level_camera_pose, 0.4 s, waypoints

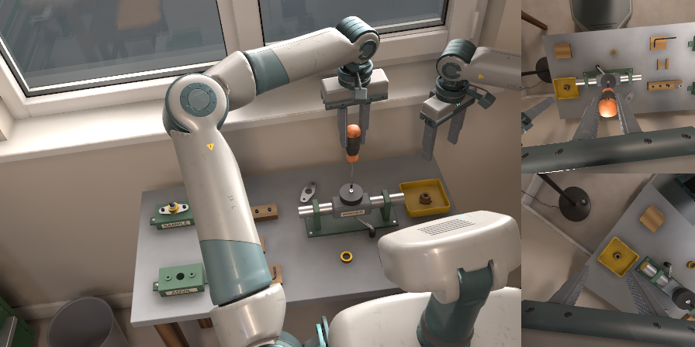R 333 968 907, 0 100 0, -82 0 -57, 78. L 110 843 835, 0 100 0, -99 0 -15, 31. Base. Camera 1151, -9 74 66, 99 11 0
R583742477500600500418500443078 L527711459500600500401500485031 B500500500

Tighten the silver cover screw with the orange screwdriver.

L527710459500600500456500410022
